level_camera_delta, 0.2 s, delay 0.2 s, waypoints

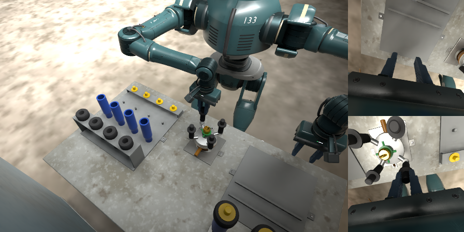R 89 636 553, 1 100 2, -83 0 56, 16. L 376 587 309, -1 100 -1, -86 0 51, 40. Base. Camera 1537, -4 77 64, 100 5 0

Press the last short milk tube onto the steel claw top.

R500520500499500501492 L500500499501501500500 B500500500
